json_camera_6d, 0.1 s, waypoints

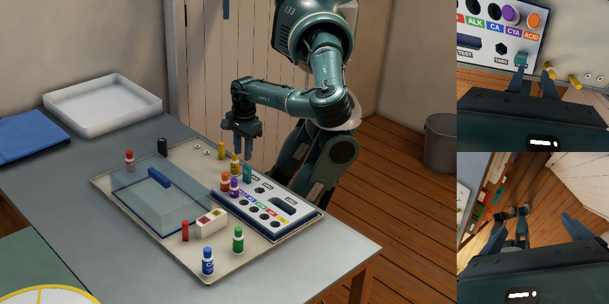R -9 -516 2038, 0 85 53, -3 -53 85, 110. L 43 3 1648, -1 85 53, -64 -41 65, 34. Base. Camera 985, 0 -85 -53
{"right": {"position": [-0.009, -0.516, 2.038], "rotation": [-1.000, 0.010, -0.025, -0.027, -0.526, 0.850], "gripper": 0.110}, "left": {"position": [0.043, 0.003, 1.648], "rotation": [-0.766, 0.335, -0.548, -0.642, -0.408, 0.649], "gripper": 0.034}, "base": [0.000, 0.000, 0.000]}

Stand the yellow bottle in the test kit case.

{"right": {"position": [-0.010, -0.516, 2.038], "rotation": [-1.000, 0.011, -0.025, -0.027, -0.526, 0.850], "gripper": 0.110}, "left": {"position": [0.022, -0.015, 1.686], "rotation": [-0.765, 0.335, -0.549, -0.643, -0.407, 0.648], "gripper": 0.034}, "base": [0.000, 0.000, 0.000]}
